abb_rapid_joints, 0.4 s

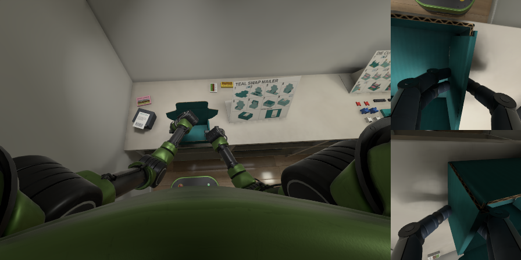R joints -20 -10 86 -33 -63 -55, 458 -117 34, 40 32 -86, -16 95 28, 7, tips 0 -14 145, 12 10 145, -12 9 145. L joints -30 11 64 -38 -98 -56, 465 90 39, 4 6 -100, -2 100 6, 11, tips 0 13 142, 12 -14 144, -12 -14 144. Torso joints 797. Base. Camera 89 -4 978, 39 -2 -92, -6 -100 0
T_ROB_R: MoveAbsJ [-20.0,-10.2,86.4,-32.8,-63.2,-54.6], vmax, fine, tool0;
T_ROB_R: g_MoveTo 6.5;
T_ROB_R: Set_thumb [0.0,-13.9,144.7];
T_ROB_R: Set_index [11.5,10.3,145.4];
T_ROB_R: Set_middle [-11.5,9.2,145.0];
T_ROB_L: MoveAbsJ [-29.7,11.3,64.4,-37.8,-97.8,-56.4], vmax, fine, tool0;
T_ROB_L: g_MoveTo 10.7;
T_ROB_L: Set_thumb [0.0,13.5,142.1];
T_ROB_L: Set_index [11.5,-14.3,144.5];
T_ROB_L: Set_middle [-11.5,-14.3,144.2];
Set_torso [797.1];
Set_base [0.0,0.0,0.0];

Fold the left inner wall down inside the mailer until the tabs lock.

T_ROB_R: MoveAbsJ [-19.9,-10.1,86.4,-32.7,-63.2,-54.7], vmax, fine, tool0;
T_ROB_R: g_MoveTo 0.0;
T_ROB_R: Set_thumb [0.0,-8.5,143.0];
T_ROB_R: Set_index [11.5,7.7,144.3];
T_ROB_R: Set_middle [-11.5,2.4,142.1];
T_ROB_L: MoveAbsJ [-29.3,11.3,64.2,-37.4,-97.6,-56.8], vmax, fine, tool0;
T_ROB_L: g_MoveTo 0.0;
T_ROB_L: Set_thumb [0.0,-1.6,136.3];
T_ROB_L: Set_index [11.5,1.4,137.8];
T_ROB_L: Set_middle [-11.5,2.5,136.6];
Set_base [0.0,-0.1,0.0];
